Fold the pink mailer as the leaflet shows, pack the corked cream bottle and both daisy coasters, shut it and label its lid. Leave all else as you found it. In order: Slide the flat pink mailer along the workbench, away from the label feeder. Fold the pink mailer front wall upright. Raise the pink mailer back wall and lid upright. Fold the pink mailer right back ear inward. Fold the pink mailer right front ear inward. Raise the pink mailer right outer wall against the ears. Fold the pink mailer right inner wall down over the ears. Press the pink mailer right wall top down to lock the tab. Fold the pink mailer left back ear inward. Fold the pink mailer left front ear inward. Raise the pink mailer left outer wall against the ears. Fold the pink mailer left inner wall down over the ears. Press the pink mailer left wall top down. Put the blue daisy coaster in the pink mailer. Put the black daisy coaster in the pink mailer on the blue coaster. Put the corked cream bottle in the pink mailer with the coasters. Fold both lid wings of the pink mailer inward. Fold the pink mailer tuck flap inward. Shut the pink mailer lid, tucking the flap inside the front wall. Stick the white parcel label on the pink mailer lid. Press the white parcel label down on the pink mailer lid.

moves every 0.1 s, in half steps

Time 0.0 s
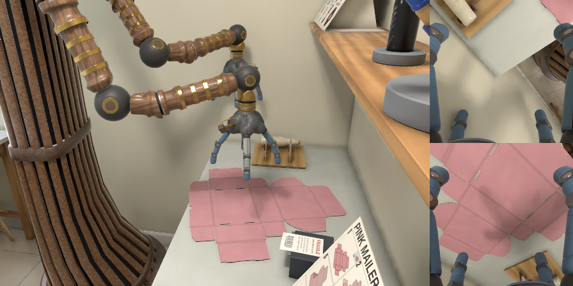C524 R525634516500600500504500600196t500390679i609500679m500609679r391500679e422577501 L524615641500600500496500400196t500610679i610500679m500390679r390500679e443552575

R498498502 L498498502
B498495495
B493483482
B486470468
L493492485 B482462460
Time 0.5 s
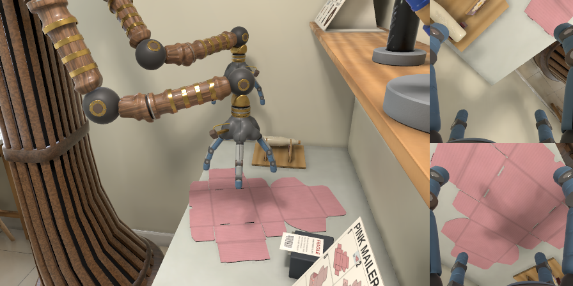C524 R517634498499600499511501599196t500390679i609500679m500609679r391500679e415577491 L525616623499600499489499401196t500610679i610500679m500390679r390500679e440552564

B482462459
B486470468
B493484483
hold
hold
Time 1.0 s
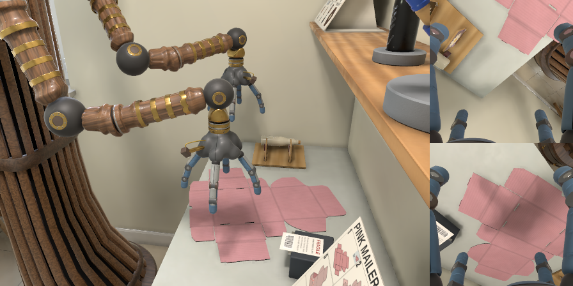C524 R503634474500600501519499598196t500390679i609500679m500609679r391500679e400576474 L521615597500600501481501402196t500610679i610500679m500390679r390500679e432552545

hold
hold
hold
hold
hold
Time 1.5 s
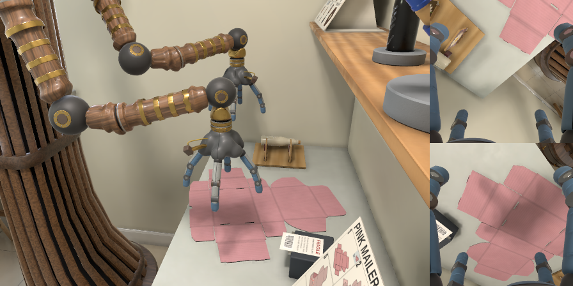C524 R504634474500600500519500598196t500390679i609500679m500609679r391500679e400577475 L522614597500600500481500402196t500610679i610500679m500390679r390500679e432552545

hold
hold
R500498506
Le497514514
Le488532535
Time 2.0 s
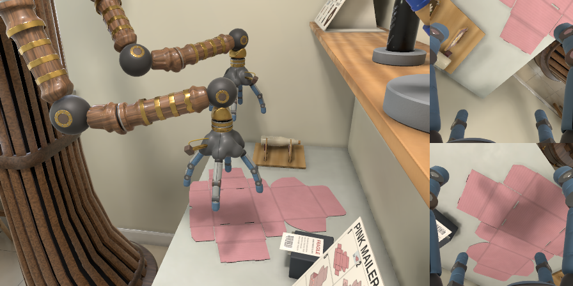C524 R504634475500600500519500598196t500390679i609500679m500609679r391500679e400577475 L522615598500600500481500402196t500610679i610500679m500390679r390500679e432553546

Le486540547
Le488540549
L498500502e488536551
Le490532551
Le492530550
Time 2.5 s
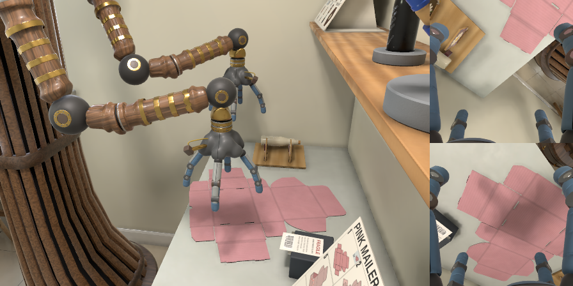C524 R504634474500600500519500598196t500390679i609500679m500609679r391500679e400576474 L522615598500600501481501402196t500610679i610500679m500390679r390500679e427564560

Le494528548
Le494524548
Le496520546
Le498518544
Le498516542
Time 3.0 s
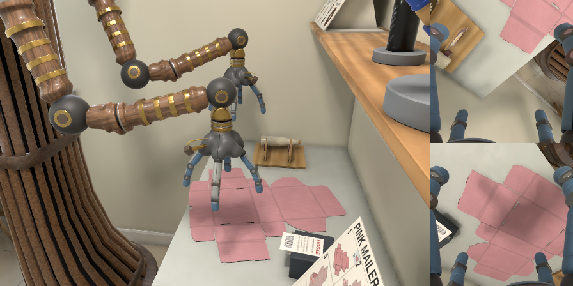C524 R504634474500600500519500598196t500390679i609500679m500609679r391500679e400577475 L522615598500600501481501402196t500610679i610500679m500390679r390500679e424571573

Le500514540
Le500512538
Le502510536
Le502508534
Le501506532
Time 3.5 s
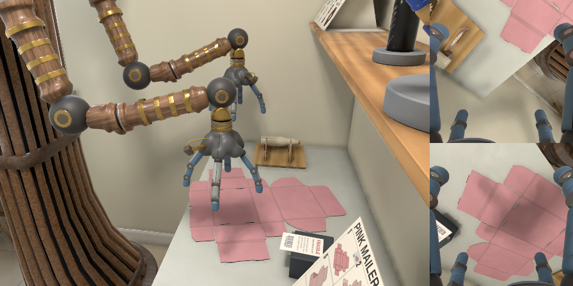C524 R504634474500600500519500598196t500390679i609500679m500609679r391500679e400577475 L522615598500600501481501402196t500610679i610500679m500390679r390500679e423575584

Le503506530
Le503504528
Le503504528
Le503502528
Le505502526
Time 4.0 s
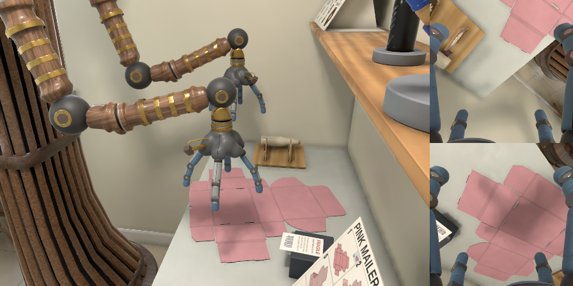C524 R504634474500600500519500598196t500390679i609500679m500609679r391500679e400577475 L522615598500600501481500402196t500610679i610500679m500390679r390500679e423577593

Le505502524
Le505502522
Le505500522
hold
hold
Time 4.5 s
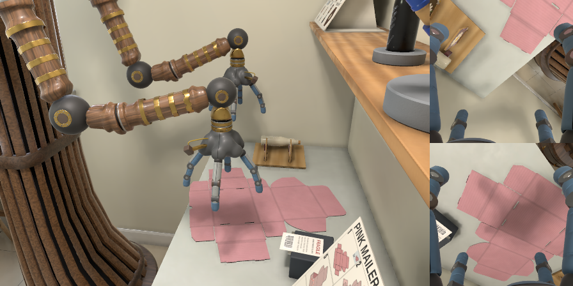C524 R504634474500600500519500598196t500390679i609500679m500609679r391500679e400577475 L522615598500600500481500402196t500610679i610500679m500390679r390500679e423577599

hold
R498500496502512500500 L491514478500504500500
R500502492504526500500 L484532455500510500500
R500504490504534498500 L479546435500514500500
R499504488504542498500 L476554421500516498500
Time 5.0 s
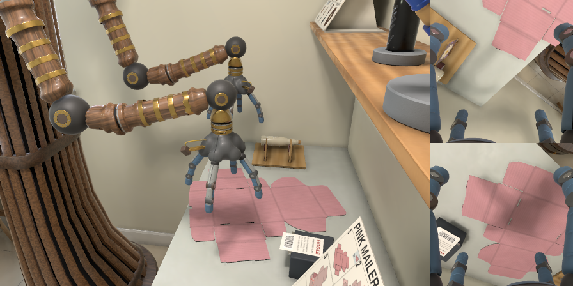C524 R504635473501600502539497592196t500390679i609500679m500609679r391500679e400577475 L519623587500600500473500404196t500610679i610500679m500390679r390500679e419578598

R499506488506546498500 L474556415500516498500
R500506490506544498500 L472558415500516500500
R499506488504544498500 L474558417498516500500
R501506488504544498500 L474558417498516498500
R502504490506544498500 L472558417498516498500
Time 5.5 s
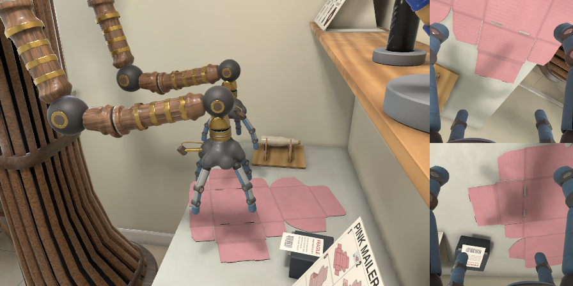C524 R505637470504600506572493569196t500390679i609500679m500609679r391500679e398577476 L513638566500600501460501408196t500610679i610500679m500390679r390500679e413580595

R499504488506544498500 L472558417498518500500
R499506488504544498500 L474558417498518500500
R499506488504544500500 L474558417498516498500
R500506490506544500500 L474558417498516498500
R500504490506544498500 L476556417498516498500
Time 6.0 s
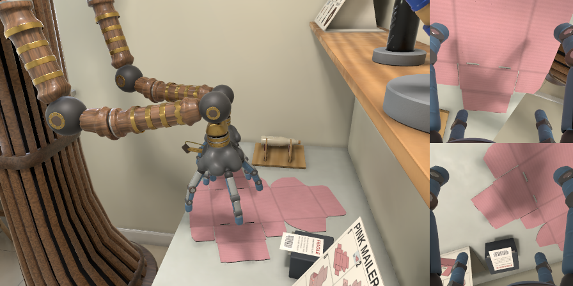C524 R506638466508599509594489531196t500390679i609500679m500609679r391500679e397578477 L505655542500600501446501416196t500610679i610500679m500390679r390500679e413579590

R500506490504544498500 L476556419498516498500
R500506490504546498500 L474558423498516500500
R500504490504544498500 L481558439498514500500
R500504490504544498500 L486558459498508498500
R500506492506544498500 L493552478496504498500
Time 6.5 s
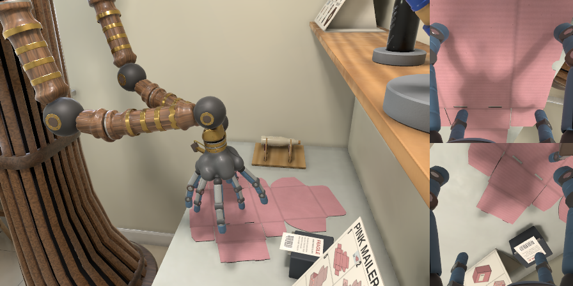C524 R506641463514599508598487483196t500390679i609500679m500609679r391500679e394579478 L500674522500600501435501424196t500610679i610500679m500390679r390500679e418576582

R500504492506544498500 L498542496
R500504492504544498500 L500530504
R502504492504544498500 L498520504
R500504492504544498500
R500506490504544498500
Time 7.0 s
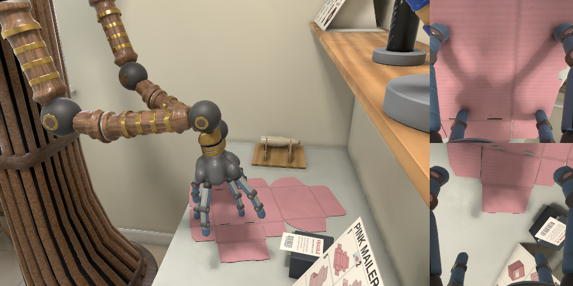C524 R507642460519598506583488446196t500390679i609500679m500609679r391500679e392580480 L500679522500600500435500424196t500610679i610500679m499390679r389500678e420575581

R502508490506544498500 L498510504
R502506492506544498500
R502504494504536500500 Lr502500501
R500502496502526500500
R500500498500514498500 Lm502501500
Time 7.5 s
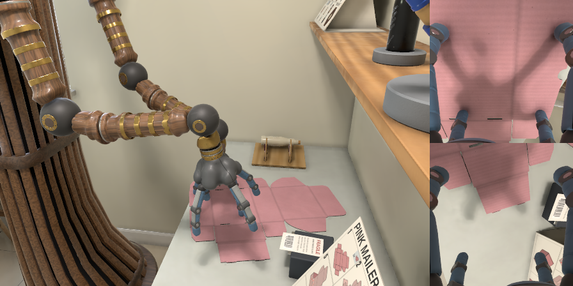C524 R507644457521598503557490419196t500390679i609500679m500609679r391500679e391580480 L500679522500600500435500424196t500610679i610500679m499390679r389500678e421575580

Lm502501501
Lt500499501r503500501
hold
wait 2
R498496500 Li501500500r503500501
hold
